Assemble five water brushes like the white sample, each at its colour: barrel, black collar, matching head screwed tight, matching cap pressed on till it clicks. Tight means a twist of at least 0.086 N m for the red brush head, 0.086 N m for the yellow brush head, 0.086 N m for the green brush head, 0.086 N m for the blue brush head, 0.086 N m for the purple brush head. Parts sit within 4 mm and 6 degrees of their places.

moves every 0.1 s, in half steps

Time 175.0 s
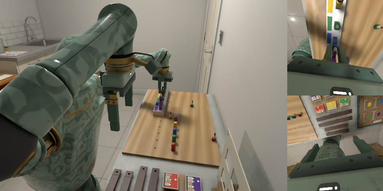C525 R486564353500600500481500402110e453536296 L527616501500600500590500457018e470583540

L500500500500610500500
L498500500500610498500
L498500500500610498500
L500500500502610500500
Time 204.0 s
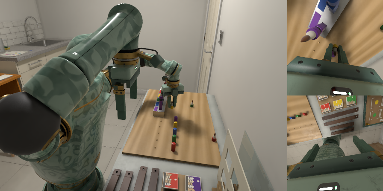C525 R489564365499600500480500402110e456537308 L539625479501600500598499521018e497573538

L515434543500464502500
L517436547500464500500
L517436549500466500500
L517436549500470500500
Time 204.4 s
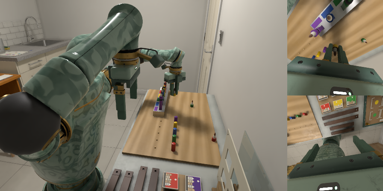C525 R489564365499600500480500402110e456537308 L543611489500600499589500546018e493569540

L517440547502476500500
L512452535502486500500
L507466522
L503482512500498500500
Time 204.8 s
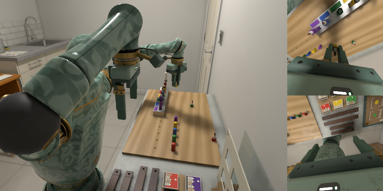C525 R489564365499600500480500402110e456537308 L545602496500600500584500554018e491566541

hold
hold
hold
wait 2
B495504500
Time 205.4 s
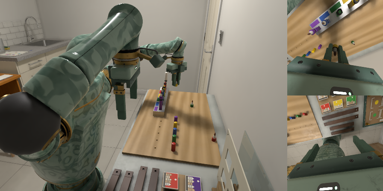C525 R489564365499600500480500402110e456537308 L545601496500600500584500555018e491566541

L500498500 B486512500
B476520500
B470525500
B467528500
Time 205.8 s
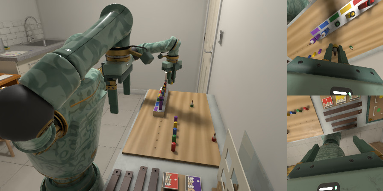C525 R482564375499600500480500402110e449537317 L538601506500600500584500555018e483565550

B468527500
B472523500
B478518500
B488510500
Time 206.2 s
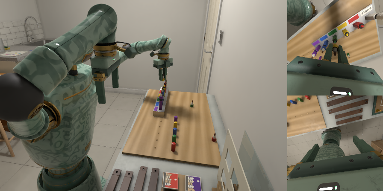C525 R471564388500600500480500402110e439537330 L528601519500600499584500555018e473566562

hold
hold
hold
hold
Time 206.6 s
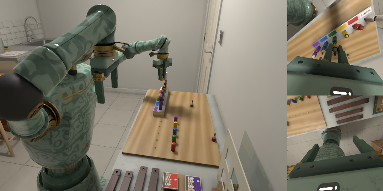C525 R471564388499600500480500402110e438537331 L528602519500600500584500555018e473566563

hold
hold
hold
L503482510500494500500
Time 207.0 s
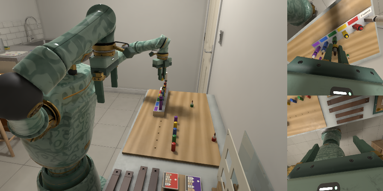C525 R471564388499600500480500402110e438537331 L528601519500600500584500555018e473566563

L507470522500486500500
L514494533500478500500
L518528541500472500500
L518552541500472500500
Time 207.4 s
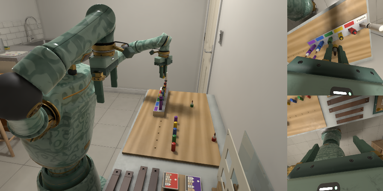C525 R471564388500600500480500402110e438537331 L530601526500600500574500567018e472566564

L514558535502476500500
L507548522502486500500
L503532510500494500500
L500516504
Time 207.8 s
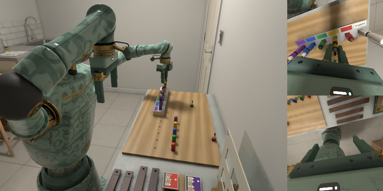C525 R471564388500600500480500402110e438537331 L533612531499600500566500575018e471571566

hold
hold
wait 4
L500502498500500498500
L502508498
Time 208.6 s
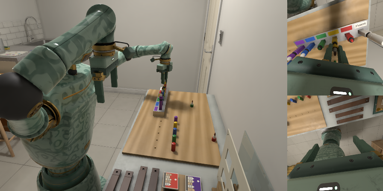C525 R471564388499600500480500402110e438537331 L533612531500600500566500575018e471571566

L502512500
L500514500
L498514500
L498512500
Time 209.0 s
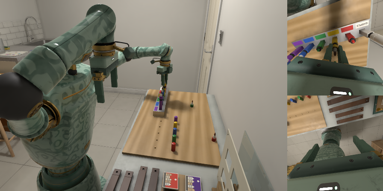C525 R471564388499600500480500402110e438537331 L533616531500600500566500575018e471573566

hold
L500504500500506500500
L500504500500542500500
L500504500500584500500
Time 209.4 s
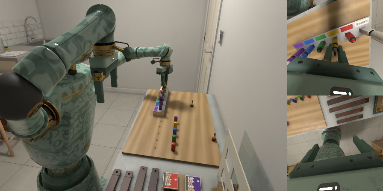C525 R471564388500600500480500402110e438537331 L533616531501600500575500566018e471573566

L500504500500602500500
L500504502500606500500
L500504502500606500500
L500504502502606498500e500506502
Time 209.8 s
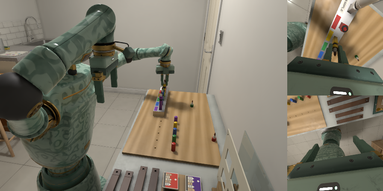C525 R471564388500600500480500402110e438537331 L533616530500600499600500494018e472576566

L500506500502604498500
L500504500502606500500
L500504500500606500500
L500506500500606500500
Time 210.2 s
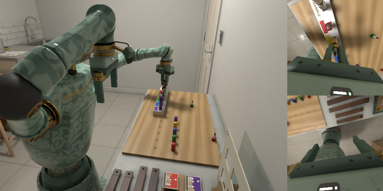C525 R471564388500600500480500402110e438537331 L534616530500600500566500425018e473577566

L500504500500606498500
L500504500500608500500
L500506500500608500500e502508500
L498504500500604500500
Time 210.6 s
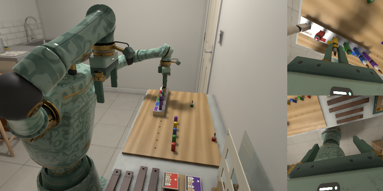C525 R471564388500600500480500402110e438537331 L534616530499600500503500400018e473579566

L498504500500606498500
L498506500500608498500
L498504500502606500500
L498504500502600500500
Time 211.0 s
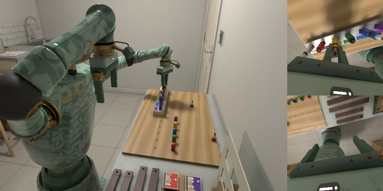C525 R471564388500600500480500402110e438537331 L533616530500600500424500434018e474581566

L500504502500562500500
L498504502500524500500
hold
hold
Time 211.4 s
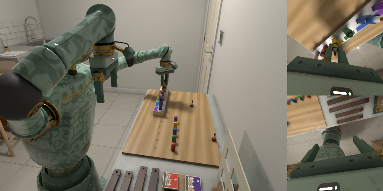C525 R471564388500600500480500402110e438537331 L533616530500600500409500458018e474582566

L500504500500500502512
hold
hold
hold
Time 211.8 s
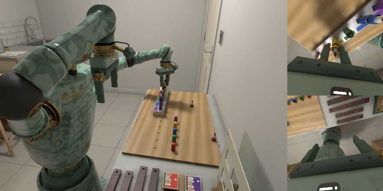C525 R471564388499600500480500402110e438537331 L534617530499600500409499458030e474583566

L498498500500492498500
L498500500500454500500e492488504
L498500502500412500500
L500496502500392500500
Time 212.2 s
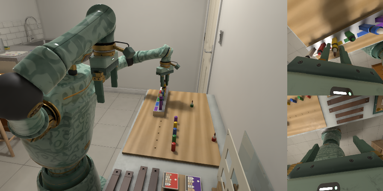C525 R471564388499600500480500402110e438537331 L533617530499600500422499438030e473581566

L500498500500390500500
L500498498500390500500
L498498500498392500500
L498498500498390500500
